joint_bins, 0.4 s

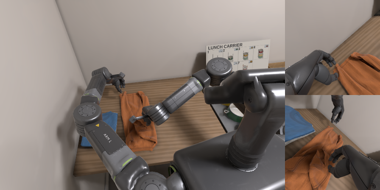R joints 106 -2 -105 105 58 -87 116, 429 104 67, 4 2 -100, 100 -8 4, 13, tips 16 35 123, 23 63 124, 6 63 124, -10 40 64, -21 40 58. L joints 98 26 -100 46 117 -48 -14, 712 173 88, -6 -18 -98, -88 47 -4, 28, tips 15 -26 124, 24 -68 125, 6 -68 125, -9 -40 66, -21 -39 60. Torso joints 221. Base. Camera -64 265 764, 69 -20 -69, -32 -95 -4

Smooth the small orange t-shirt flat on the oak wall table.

108 117 136 109 120 106 126 62 128 128 128 128 128 128 128 128 128 128 128 127 127 128 128 128 128 128 128 128 128 128 72 128 128 128 128 128 128 128 128 128 128 128 128 128 128 128 128 128 128 128
